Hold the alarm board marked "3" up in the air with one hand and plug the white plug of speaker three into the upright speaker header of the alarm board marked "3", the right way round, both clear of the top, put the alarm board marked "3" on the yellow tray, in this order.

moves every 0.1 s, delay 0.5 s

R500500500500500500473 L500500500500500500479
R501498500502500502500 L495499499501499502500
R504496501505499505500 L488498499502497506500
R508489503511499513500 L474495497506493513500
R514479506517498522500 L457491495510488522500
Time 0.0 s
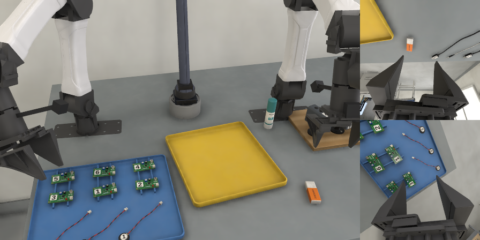C536 R431629381531588464489466407075 L585625401502593462600496496075

R516472509520497532500 L439486494515483530500
R514471515522498541500 L426482496520479536500
R508484521521500547500 L419479501525476539500
R500500525518501552500 L417475504530473540500
R493513523512501555500 L418473506535472538500
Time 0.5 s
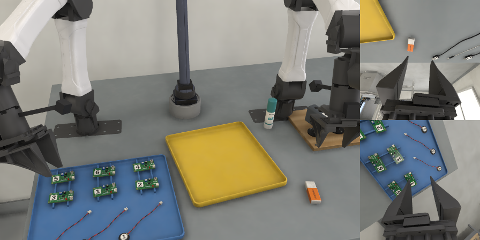C536 R433628382529590468493469405048 L583625400500593464600499498054

R489520516504500555500 L421473506538471536500
R486523506498499551500 L424476504541471534500
R484527499495500543500 L428481504544471531500
R480536498497503535500 L433485502546471529500
R477544498500506526500 L437486498547472526500
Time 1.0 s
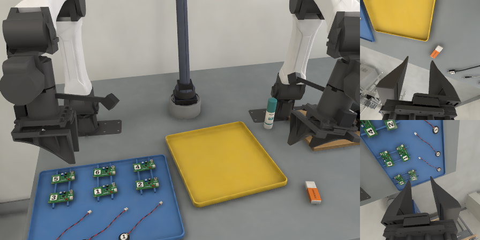C536 R444619383491598483514484402048 L561620396472594479592532521054

R479542496501507518500 L441487495547473523500
R483535494500506512500 L445486492546475520500
R489525493498505507500 L452487491542478517500
L462487491535482514500
L473488492527486510500
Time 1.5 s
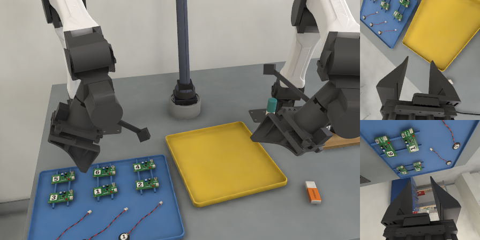C536 R444627387450585483524495403048 L540616396446584501570543557054

hold
hold
L493492496507496504500
hold
hold
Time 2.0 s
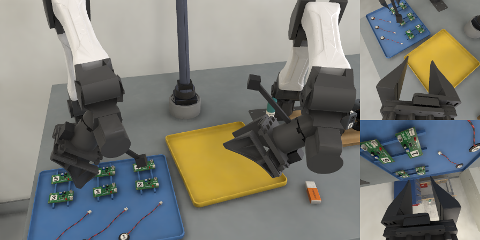C536 R440638387437577489519501402048 L523615395427565522543519588054

R494507499500501503500 L495497498
R491512499500501504500
R487519498501500505500
R483526498501501506500
R480529497501501507500
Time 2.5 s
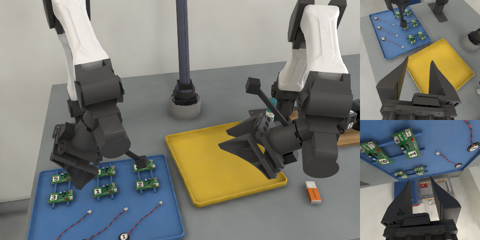C536 R440638386438577488518500402048 L521613394424560523537511592054

R481529496500501507500
R482526495500500507500
R485522495499500506500
R487517496
R489512496
R492508497
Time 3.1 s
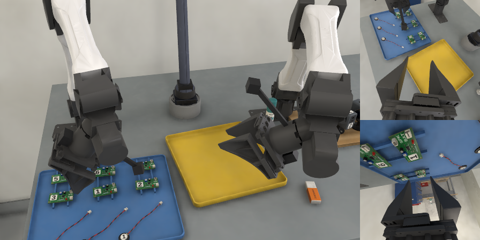C536 R437643386435575490517501401048 L520613394423560523537511592054

hold
hold
hold
hold
R497501500501500502477
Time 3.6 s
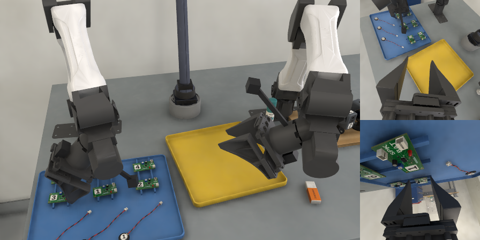C536 R434649386432573491516502401048 L520613394423560523537511592054

R501498499500500500500
R501497499
hold
hold
R501497499500500500495
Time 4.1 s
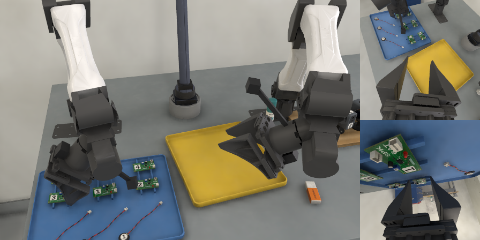C536 R433650385432573489516500401048 L520613394423560523537511592054

R501493499
R500488498500499500500
R500475498500494500500
R502460497501487500500
R508446496503476499500
R515439496506466497500
R527445499511457496500
R538457504516451495500
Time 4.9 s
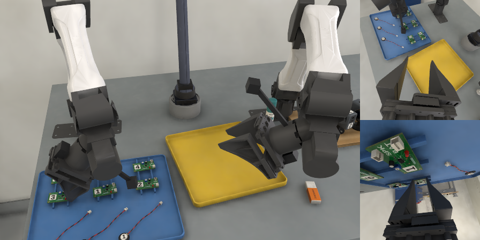C536 R434649385432573490516501401029 L520613394423560523537511592054

R547470509520447495500
R552477513522446494500
R554478514520445494500
R554475514518444493500
R554472514515443493500
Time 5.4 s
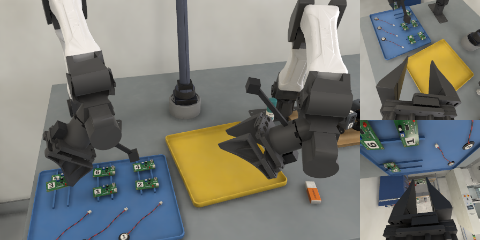C536 R438634383439575474541502409029 L520613394423560523537511592054

R553472514513442493500
R551476515510442493500
R550482515508442494500
R551487514505441493500
R552489512502441493500
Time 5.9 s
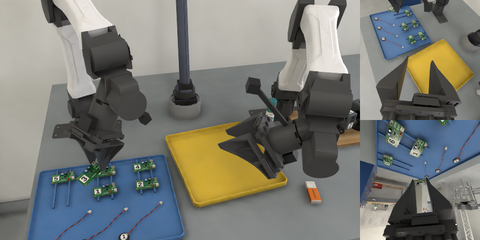C536 R452628386459584463581514443029 L520613394423560523537511592054

R553491510499441492500
R553491510496441491500
R552492511494441491500
R551494512493441492500
R550495512492443493500
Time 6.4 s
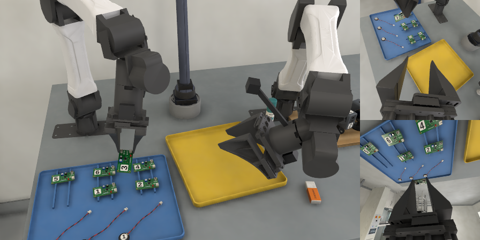C536 R468623392488591461599515503029 L520613394423560523537511592054

R551494510491448493500
R552492505492457493500
R552490499493467494500
R547490495
R542489490
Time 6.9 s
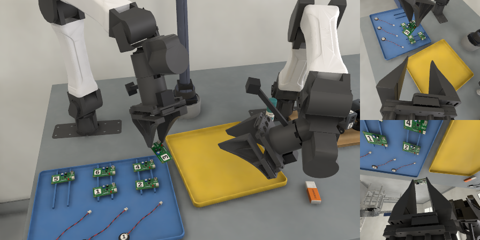C536 R484621397519591462579509560029 L520613394423560523537511592054

R532490491
hold
hold
R510496499499497498500
hold
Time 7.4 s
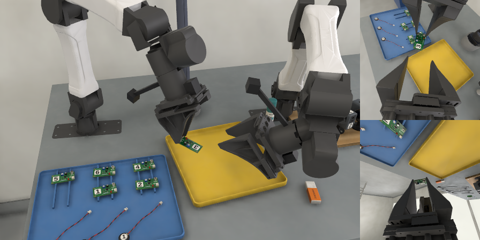C536 R500620399539587471544511589029 L520613394423560523537511592054

hold
L487506501503500503500
R509497499 L478514504504501505500
L468520507505502506500
L463524511506503508500
L463523510506502508500
L467520508505502508500
L473515505504501507500
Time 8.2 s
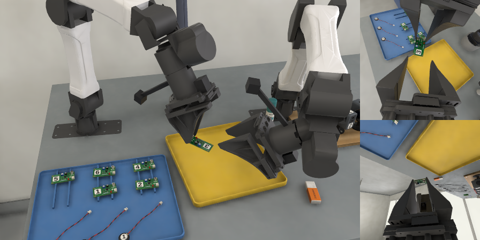C536 R504618398541586470541511590029 L520613394423559523537511592054

L479511503504500506500
L485508502
L491507501504499504500
hold
hold
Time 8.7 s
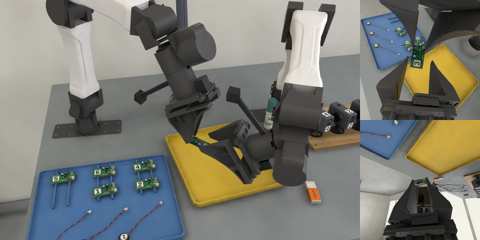C536 R504618398541586470541511591029 L510619398421555529540510591054

hold
hold
R509497499 L498497501499502504500
L499490500495503505500
L499488500494504506500
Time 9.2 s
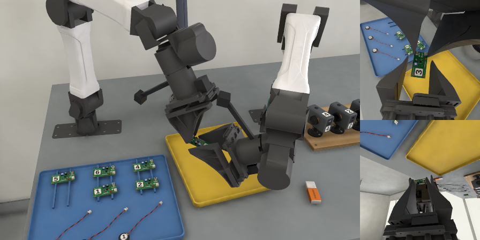C536 R504618398541586470541511591029 L505620399420552529541511591054

L499489500
L499493499497502503500
L499497499499501501500
L500499499500500500500
hold
hold
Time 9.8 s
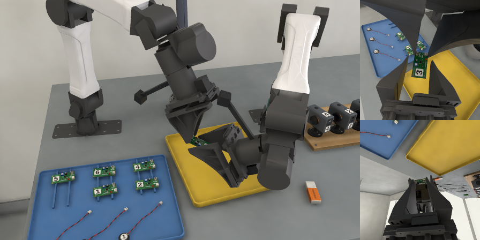C536 R504618398541586470541511591029 L505620399419551529541513590054

L499499499500500500466
hold
hold
hold
hold
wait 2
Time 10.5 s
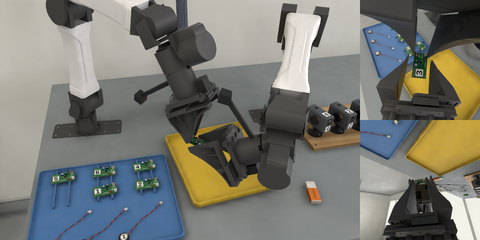C536 R504618398541586470541511591029 L505619399419551529542516589043

hold
R509497499499497498514
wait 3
R507495501
R504490503
R498483506500498498500
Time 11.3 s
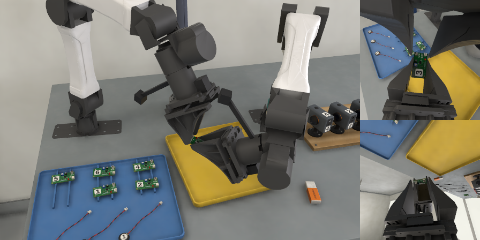C536 R504618398541586470541512590043 L505619399419551529542516589029

R490474509500499498500
R482469510503504498500
R475469506506512498500
R471477499511522499500
R468493489517533500500
R466507483522542502475
R467518480525547503500
R469525480527550503500
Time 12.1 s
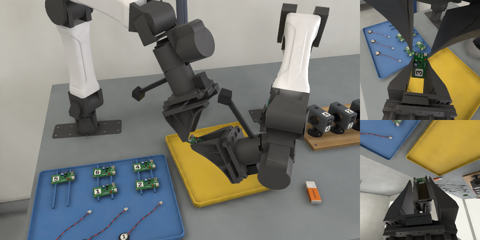C536 R503617398540587471541512591043 L505619399419551529542516589029

R470526482527551502500
R470522483525552502500
R470519484524553501500
R471518483523553501500
R471520483522553502500
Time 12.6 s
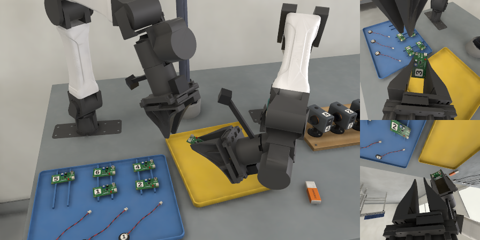C536 R493612393531590470568500573018 L505619399419551529542516589029

R470520482522554502500
R470520482522554503500
R472522483520551503500
R474525485518547503500
R480531489515538502500
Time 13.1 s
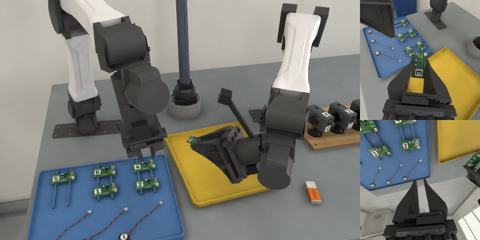C536 R480622383513598484598490517018 L505619399419551529542516589029

R488539493511528501500
R495542496508519500500
R500542500
R503535500
R504524497
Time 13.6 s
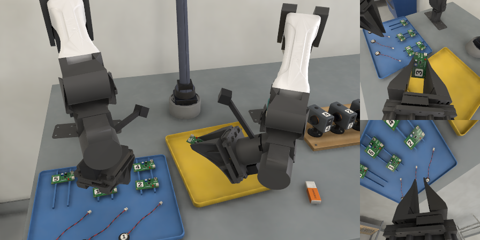C536 R469630376504600499593496464018 L505619399419551529542516589029

hold
R503510496
hold
hold
hold
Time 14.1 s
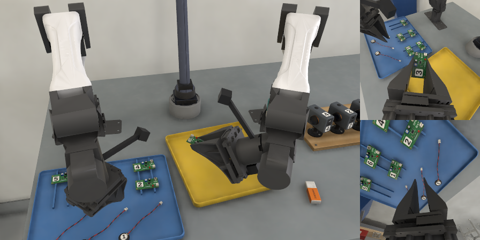C536 R465641376502600509582503444018 L505619399419551529542516589029

R503514502503503499500
R505519503503504499500
R506526504504505499500
R506531505505506499500
R505532505505507499500
R505530504504507499500
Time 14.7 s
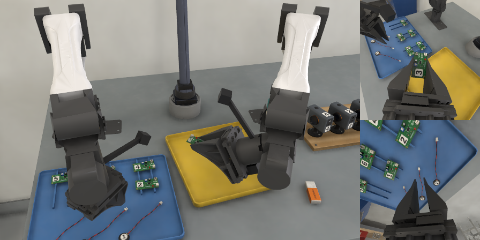C536 R465642374503600506582501443018 L505619399419551529542516589029

R505525503
R505520501502505498500
R504516500
hold
R503512502502503499500
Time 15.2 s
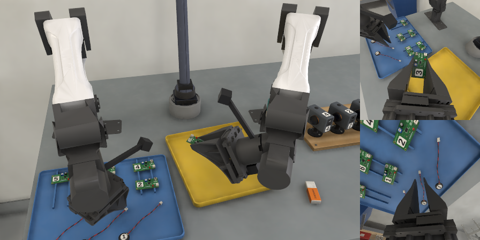C536 R466647375503600509580503440018 L505619399419551529542516589029

hold
hold
hold
R501508503501499499500
R500508503500496500500
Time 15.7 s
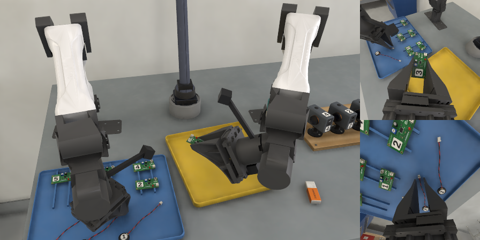C536 R466652376503600509578503437018 L505619399419551529542516589029

R499508503
R499507503
hold
hold
R500504501500499500500
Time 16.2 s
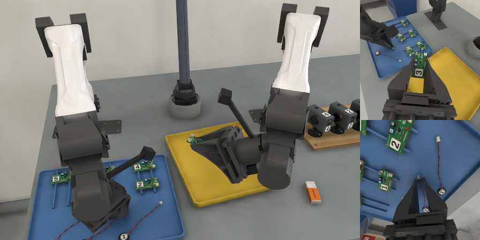C536 R467652375504600509577503436018 L505619399419551529542516589029

R500502500
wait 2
R498504503501502502500
R496506505501504504500
R495506505502505504500
hold
R498504503501502502500
R500501500500501501500
R501501500500500500500
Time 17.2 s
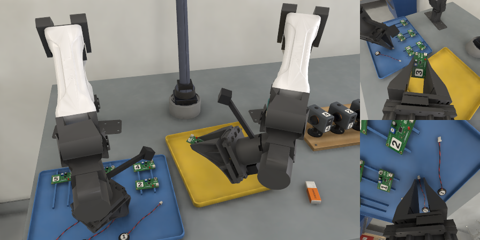C536 R467653376504600509578503437018 L505619399419551529542516589029

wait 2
R497504502501503503500
R495506505502505505500
R495507505502506505500
hold
R498504503501503503500
R500502501500501501500
R500502501500500500500
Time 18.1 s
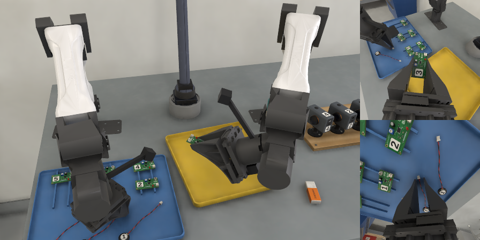C536 R467653376503600509576503435018 L505619399419551529542516589029

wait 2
R499505503500497500500
R498507504500494500500
R497508505
R498508504
R498505503500497500500
R499503501
R499502500500499501500
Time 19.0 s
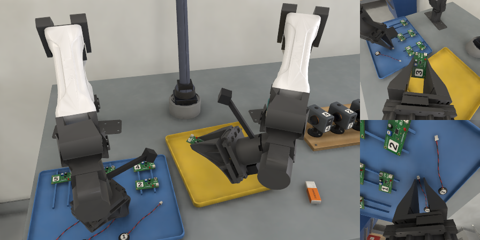C536 R467653376503600509574504433018 L505619399419551529542516589029

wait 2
R496505503501502503500
R494508506502505505500
R493508507
R494508506
R497505504501503503500
R499503502500501501500
R500502501
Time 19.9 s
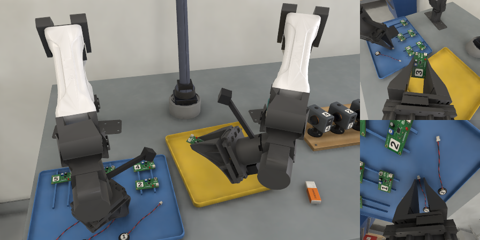C536 R467653376503600509576504435018 L505619399419551529542516589029

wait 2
R498506503500497500500
R498508505500494500500
R497509505500493500500
hold
R498506503500496500500
R499504501500499501500
R499503501
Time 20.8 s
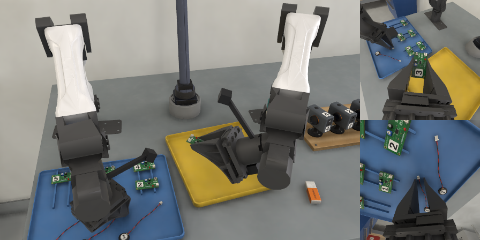C536 R467653376503600509574504433018 L505619399419551529542516589029

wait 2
R496506504501503504500
R493509507502506506500
R492510508502507506500
R493509507
R496507505501503504500
R499504502501501501500
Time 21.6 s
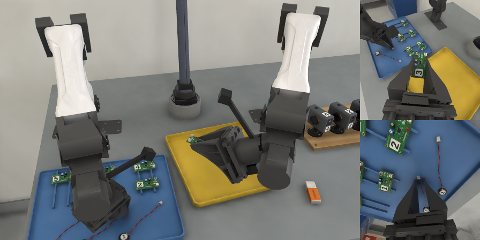C536 R467653376503600509576503436018 L505619399419551529542516589029

R499504501500500501500
hold
R499504501
hold
R499504501500500501482
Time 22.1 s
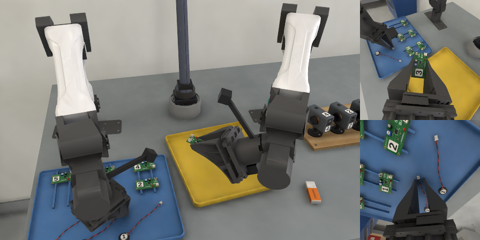C536 R467653376502600508573504432018 L505619399419551529542516589029

L500497501497502501500
L499495503493504502500
L499491506485509504500
L500487509477513506500
L500482511468518508500
L500477513461522510500
L501474514456524511500
L502472515453526511500
L503474515454525511500
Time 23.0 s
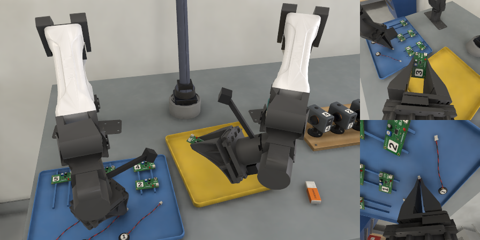C536 R467653375503600508573504432005 L505619399419551529543519588029

L504478514457524509500
L505482511463521507500
L505486508470517505500
hold
L503491503485508502500
